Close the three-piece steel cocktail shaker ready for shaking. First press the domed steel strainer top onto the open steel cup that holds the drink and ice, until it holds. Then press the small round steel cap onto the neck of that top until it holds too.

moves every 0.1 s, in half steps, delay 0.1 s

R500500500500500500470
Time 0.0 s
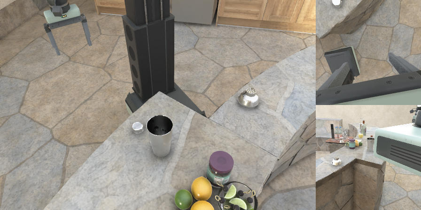C546 R414625449500600500412500453110e427558470

R512500494
R530500486498500498500
R552500477496500498500
R568500473494498498500
R580500469494498496500
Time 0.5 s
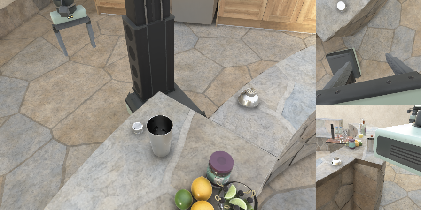C546 R422625445501600499412500453081e432558468

R592500465
R598500463496500496500
R602498467494500496500
R602498471494498496500
R602498473494498496500
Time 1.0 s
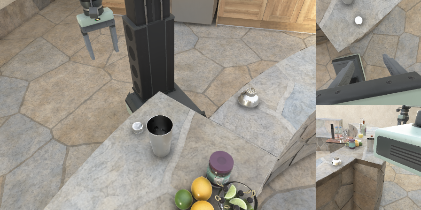C546 R451625436503600494413500452080e457558464

R602498473494500496500
R602498477494500496500
R602498481494498496500
R604498481494498496500
R604498483496498494500
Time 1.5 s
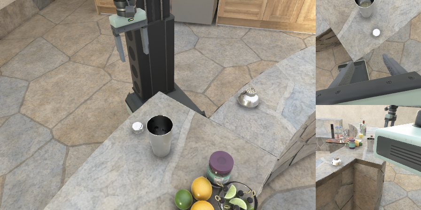C546 R479625430506599489413499451080e479558462

R604498487496498494500
R604498491494500496500
R604496493494500496500
R604496495494498496500
R604496497494498496500
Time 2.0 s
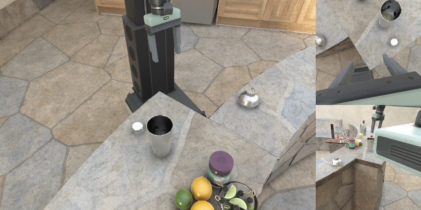C546 R507624428508598484413499450080e501558464

R604496501496498496500
R604496503496498494500
R604496503494500494500
R604498507494500496500
R604498511496498496500
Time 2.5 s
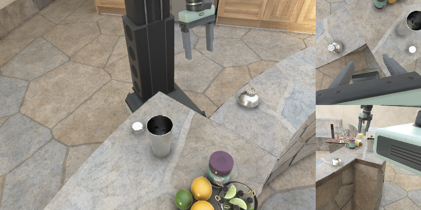C546 R536623430511597480414499450080e523558467

R604496513496498496500
R602494513494498496500
R602494515494498496500
R602496519496498494500
R602496521496498494500
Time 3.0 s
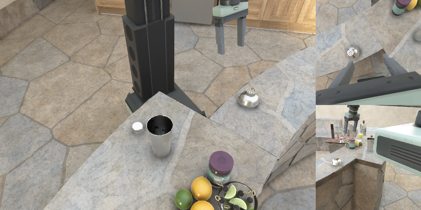C546 R564622434514596475414499449080e545558473

R594496521496500496500
R584496521496500496500
R568496517496498496500
R552496513496498496500
R532496510
